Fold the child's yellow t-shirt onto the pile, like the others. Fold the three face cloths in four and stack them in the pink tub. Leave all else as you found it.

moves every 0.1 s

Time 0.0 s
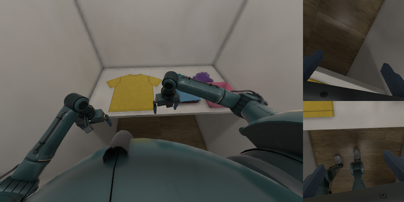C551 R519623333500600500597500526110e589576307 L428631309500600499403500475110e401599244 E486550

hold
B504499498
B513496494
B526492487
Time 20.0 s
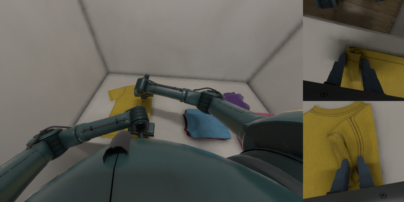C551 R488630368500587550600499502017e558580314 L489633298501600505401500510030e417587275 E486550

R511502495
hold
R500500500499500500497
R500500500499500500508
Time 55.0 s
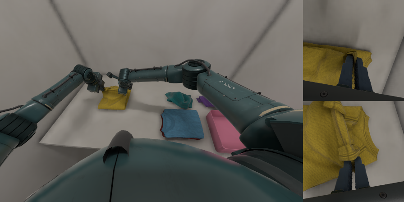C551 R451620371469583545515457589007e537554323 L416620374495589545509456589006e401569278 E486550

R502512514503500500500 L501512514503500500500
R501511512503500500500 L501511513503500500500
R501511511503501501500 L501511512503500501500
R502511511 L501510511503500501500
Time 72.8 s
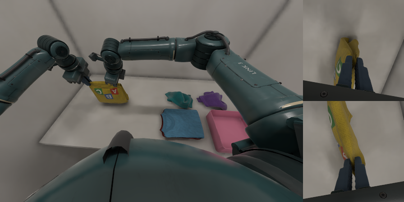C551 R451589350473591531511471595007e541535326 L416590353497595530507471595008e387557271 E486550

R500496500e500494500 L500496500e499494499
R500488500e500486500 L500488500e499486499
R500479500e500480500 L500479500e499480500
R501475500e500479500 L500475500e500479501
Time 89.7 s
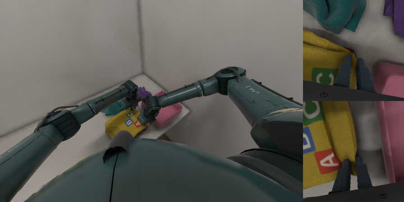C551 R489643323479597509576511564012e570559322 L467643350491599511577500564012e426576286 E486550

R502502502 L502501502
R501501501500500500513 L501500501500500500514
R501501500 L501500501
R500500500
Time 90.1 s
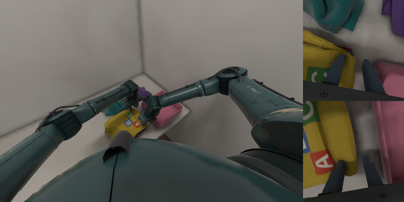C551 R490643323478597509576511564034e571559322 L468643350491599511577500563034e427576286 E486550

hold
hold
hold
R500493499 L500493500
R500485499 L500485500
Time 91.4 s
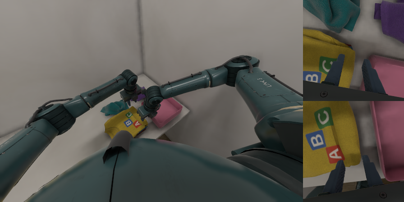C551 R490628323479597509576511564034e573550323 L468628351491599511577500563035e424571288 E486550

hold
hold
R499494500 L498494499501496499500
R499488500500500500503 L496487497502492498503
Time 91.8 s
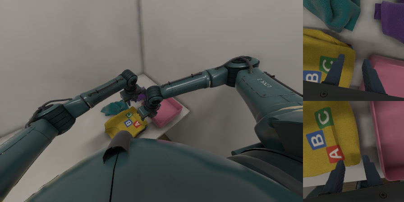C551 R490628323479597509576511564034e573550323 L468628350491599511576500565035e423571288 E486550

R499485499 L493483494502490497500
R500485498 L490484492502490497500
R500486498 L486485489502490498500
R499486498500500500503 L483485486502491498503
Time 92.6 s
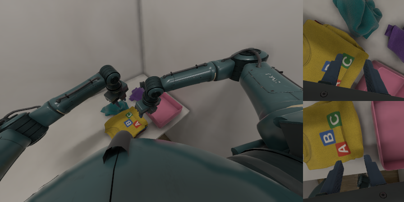C551 R489615321478597509576511564040e574545324 L454614339495599516553489584041e404571279 E486550

R498488496 L471486476501491498500
R498488496 L469486475501490498500e468495476
R498488495 L467486473502490498500
R498490495 L468487474502491498500
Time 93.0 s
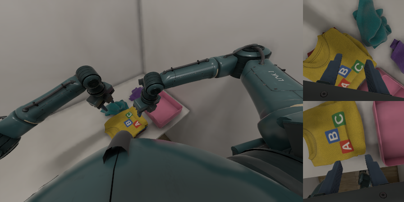C551 R489610319479597510576511564044e574542324 L441608328495598518540485590044e390570268 E486550

R498494497 L480493484501494498500
L493498494
L500500500499500500500
hold
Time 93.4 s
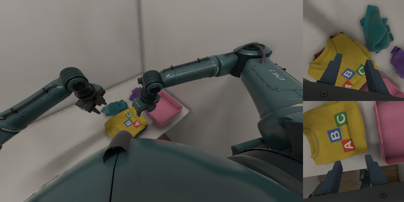C551 R488608319479597510576511564044e573541324 L436606324496598519535484592044e385569263 E486550

B500500501
B501498510
B502496525
B504493543
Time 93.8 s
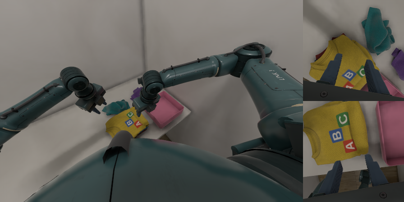C551 R488608319478597510576511564044e573541324 L436606324496598519536484592044e385569263 E486550

R500500500 B505491556
B506489564
B506489567
B506490563
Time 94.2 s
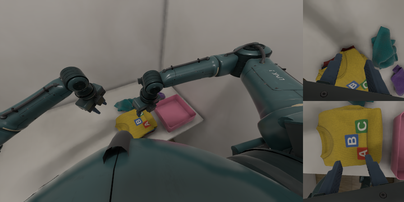C551 R488608319479597509576511564044e573541324 L436606324496598519536484592044e386569263 E486550

B505492553
B503494537
B501497519
hold
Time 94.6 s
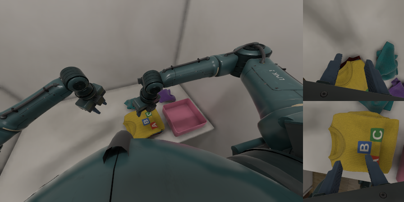C551 R488608319479597509576511564044e573541324 L436606324496598519536484592044e386569263 E486550

hold
hold
hold
R500501501500499500500 L500501501500501500500
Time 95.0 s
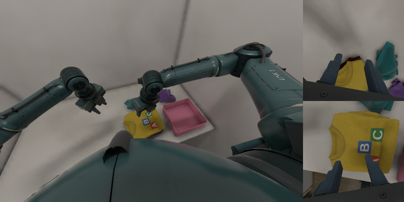C551 R488608319479597510576511564044e573541324 L436606324496598519536484592044e386569263 E486550

R501504509500493499500 L502506509501505502500
R502508517501487497500 L504512517503508504500
R502511521501484497500 L505515521503510504500
R502511521501483497497 L504516521503511504497
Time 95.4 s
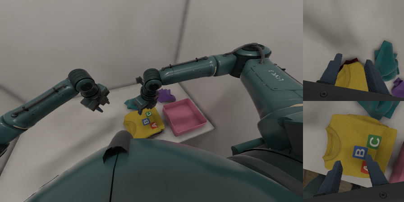C551 R489611324480598507566508575044e573542324 L437610330494597522545483588044e388570266 E486550

R502510521501483497500 L504515521503511505500
R502510521501484496500 L504515521504511505500
R502511521501484496500 L505515521504511504500
R502511521501483497500 L505515521504511504500
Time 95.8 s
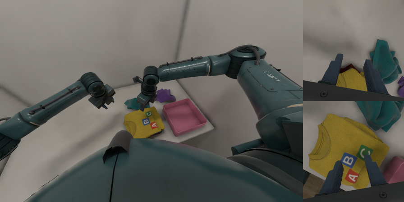C551 R490616334484599504546504589041e571543325 L439617339491596527560483578041e392571269 E486550

R503510521501483497500 L505515521503511504500
R503510521501483497496 L505515520503511505497
R502510521501483496500e489501502 L505515520504511505500
R502510521501484496495e488500502 L505514520504511504496
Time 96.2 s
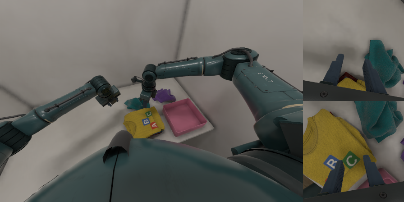C551 R491620341487599501525502597037e567545325 L441623346490594532572484568038e397572273 E486550

R502510521501484497500 L505514521503511504500
R503511521501483497500 L505515521503511504500
R503510522501483497500 L505515521503510504500
R502510522501483496500 L505515521503510505497
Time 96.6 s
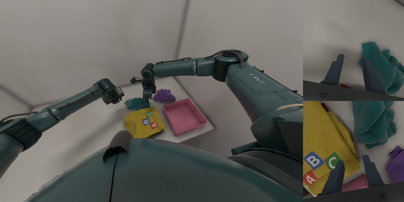C551 R492625352493600499498501600035e562547326 L443630356490592539584487553036e402573276 E486550

R502510521501484496500 L505514521504511505500
R503511521501483497497 L505514520504511504500
R503510521501483497500 L505514520503511504500
R502509520502484497500 L505514519503510504500
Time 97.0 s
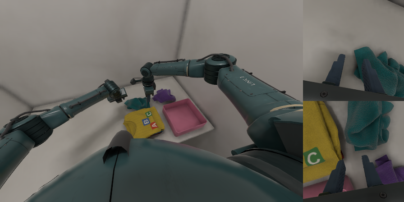C551 R493630361498600499473501596032e555550326 L445636365491589545592490538033e408574280 E486550

R501506512501490498500 L503508512502506503500
R501502505 L501503504501502501500
hold
hold
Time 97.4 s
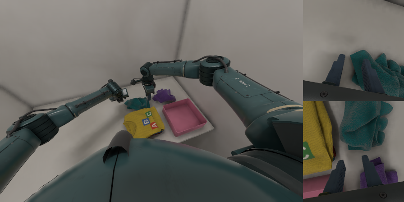C551 R493631364500600500465500594032e553552326 L446639368491588547594492533033e411574281 E486550

hold
R500500500
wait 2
R501509501 L504506504500503501500
R501517502 L507512508499506502500
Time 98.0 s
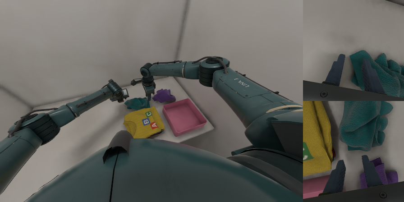C551 R493633364500600500465500594032e553552326 L447640370492588547595493530033e412575282 E486550

R501522502 L509515509499507503500
R501520502e494508498 L507514508500507503500
R501519501 L506514506500507503500
R501518501 L505512505499507502500
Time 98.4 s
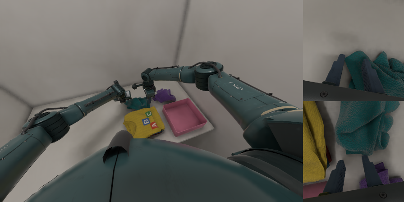C551 R494641365500600500465500594032e550556325 L450646373493588547598497520033e418576284 E486550

R501518500 L504511504499507502500
R501517501 L503511502500506503500
R500516500 L501511501500504502500
R500515500 L501511500
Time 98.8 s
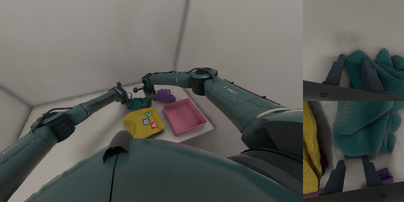C551 R494649365500600499465501594032e547561323 L451651374494588547599500513033e422577285 E486550

R500515500 L500510500
R500515500501500500500 L500509500
R500514500 L500508500
R499512500 L500508500500500500497
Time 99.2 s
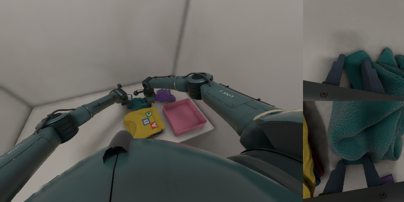C551 R494655365500600500465500594032e545565322 L451654374494588547599500513033e424578285 E486550

R499508500 L500506500500500500496
L499505499499500500490
L498505499499500501503
hold
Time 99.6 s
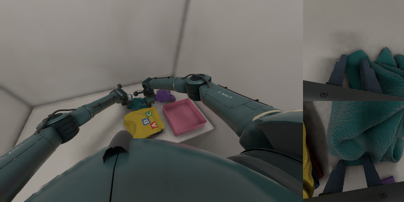C551 R493655365500600501465499594032e544566321 L451654374494588547599500513031e425578285 E486550

hold
hold
R500503501499500500495 L501504499499500500496
R500503502499500500490 L502504500499500500490
R499503502 L503504500
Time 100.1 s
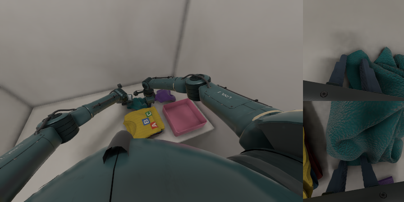C551 R493655366500600500465500594023e543566321 L452654374495588547599499512022e425578285 E486550

R500503502500500499496 L501503499499499501497
R499503503 L501504500
R500503502500500500495 L501504500499500501495
R500503502 L502503500
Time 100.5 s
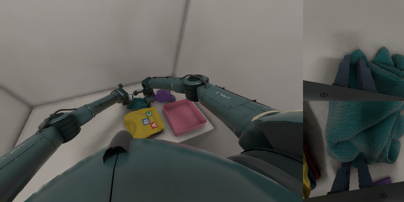C551 R493655367500600500465500594015e541566321 L452654374494588547599499513015e426578285 E486550

R500503503500500500493 L501504500499500500493
R500503503500500500493 L502504500500500500493
R500503502 L501503500
R500503502 L502504500
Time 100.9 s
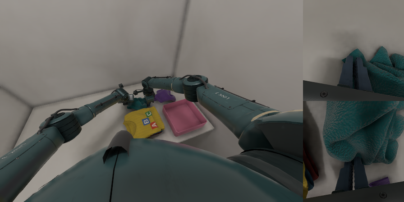C551 R493655368499600500465499594005e541567321 L453654375494588547599500512005e427578286 E486550

R499503503 L503504500
hold
hold
hold
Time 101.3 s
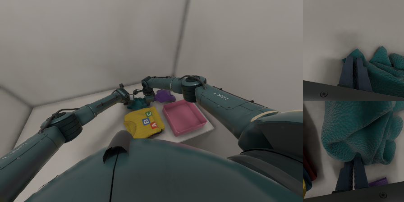C551 R492655369500600500465499594005e539567320 L454654375494588547599500513005e427578286 E486550

R501499501 L500499499
R500494502 L500494499
R500488503500500499495 L499489499
R499483503 L499484500
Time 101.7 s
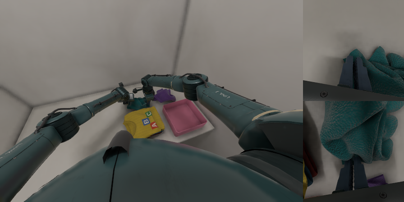C551 R492653369500600500465500594004e540565320 L454651374494588547599500512005e425577285 E486550

R500482503500500500500 L499481500
R500482503e505487505 L499481500
R500481504e504486505 L499482499
R499481503e504487504 L498481499
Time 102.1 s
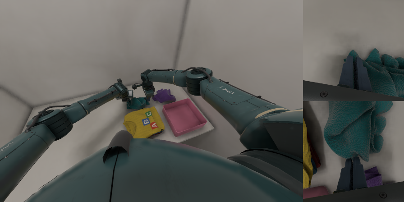C551 R492644370500600500465500594002e542560323 L453643374494588547599500512005e421574285 E486550

R499482503 L499482499
R499483503 L499484500
R500486503 L499487500
R500489502 L499489500
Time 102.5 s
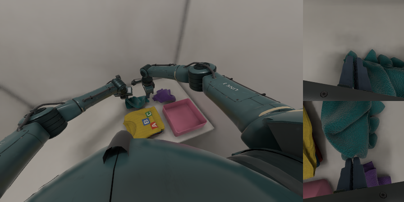C551 R492637372500600500465500594002e544556324 L453636374494588547599500512005e417572286 E486550

R500493501 L499494500
L500498500
R500501500 L500500500
hold
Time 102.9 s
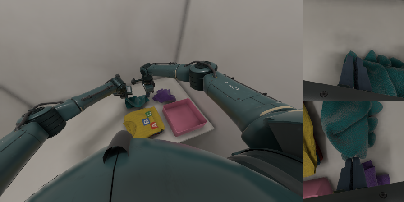C551 R492636372500600500465500594002e544556324 L453635374494588547599500512005e417571286 E486550

hold
hold
R498492501501500501500 L498493498499497499500
R496484501 L495485496499495498500
R496480501502500502500 L493481496500494498500
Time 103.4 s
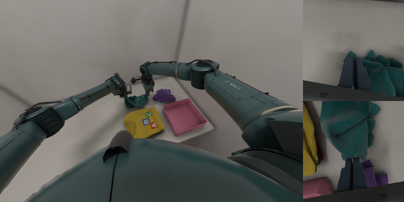C551 R491633372499600501465499594002e545554325 L452632373494589546599499516005e415570285 E486550

R496481501502499502500 L494483496499494498500
R496481501502499502500 L494483496499494498500
R496481501502499502500 L494483495499495498500
R496481501 L493482495499495498500
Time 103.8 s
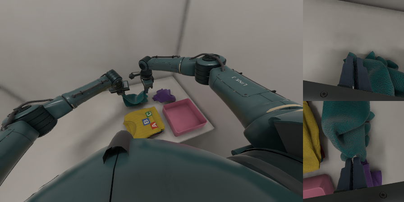C551 R489625372496600504464495593002e549550326 L449624371492589544597496524005e411568285 E486550

R496481500501499502500e505488502 L494482495499494498500
R495481500502499502500e505487502 L494483495500494498500
R496482500502500502500e505488501 L494483495500494498500e491491499
R496482500502500502500 L495482495499495498500
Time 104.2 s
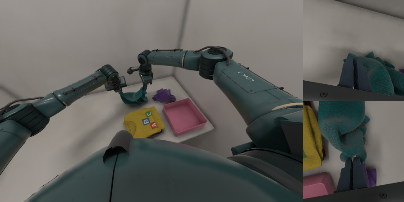C551 R488618373494600506463492593002e551544327 L447618369492590544595493531005e407565284 E486550

R496481501502499502500 L494482495499495498500
R496482500502499501500 L495484495499495498500
R496482500502499501500 L494482495499494498500
R496482500502499502500 L494482495499495498495
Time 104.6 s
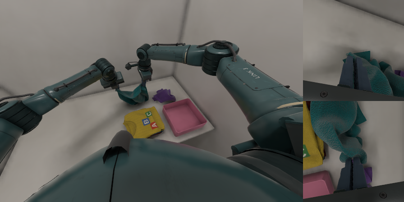C551 R486610373492599509463489592002e552541327 L445610367491590542592491539005e404562284 E486550

R497483500502499502500 L494483495499495498500
R496482499502499502500 L494483495499496498500
R496482499 L494483494500496499500
R496482499502499501500 L494482494500496499500
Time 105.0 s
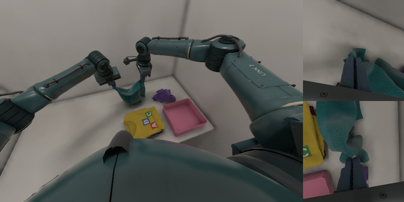C551 R484602372489599512462485591002e554537327 L442602364491591540588489546003e401559283 E486550

R496482500502499501500 L495483494499496498500
R497482500502499502500 L495483495499496498500
R496483499502499502500e502490500 L494482495499495498500
R497483499502499502500e502489500 L494482494499495499500
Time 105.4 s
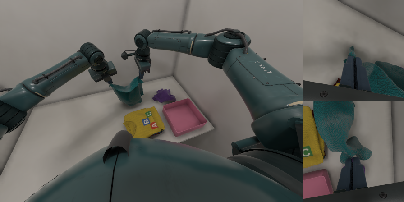C551 R483595372487598514461482590002e555534327 L440595362491592539585487550003e399556282 E486550

R496482500502499501500e500488499 L495483493499496499500
R496483500502499501500e500490499 L495483494500496498500
R496483499502499502500e501493500 L494482494500496498500
R497483499 L494483494499496498500
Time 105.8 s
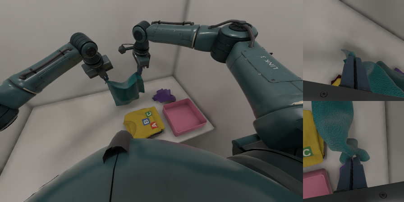C551 R481587372484597517460478589002e556530326 L437587359491592538581485556003e397553281 E486550

R497482500502499502500 L495483494499495499500
R496483499 L495483494499495499500
R496484499502499501500 L495484494500496499500
R497489499 L496490496500498499500
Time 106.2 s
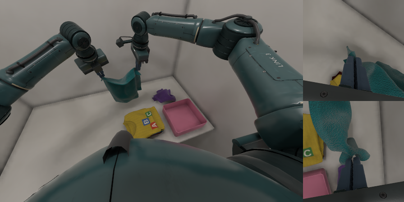C551 R480580372482597518459476588002e556527326 L435580357490593536578485561003e395550281 E486550

hold
L500500500
hold
hold
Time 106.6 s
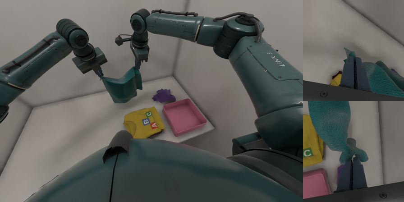C551 R479578371482597519459475588002e556526326 L434579356490593536577484562003e395550280 E486550

hold
hold
hold
hold
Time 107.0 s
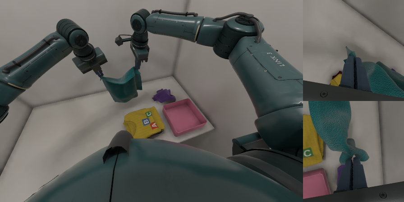C551 R479578371482597519459475588002e556526326 L434579356490593536577484562003e395550281 E486550

hold
hold
hold
hold
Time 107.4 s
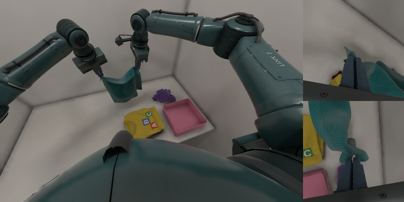C551 R479578371482597519459475588002e556526326 L434579356490593536577484562003e395550281 E486550

hold
hold
hold
hold
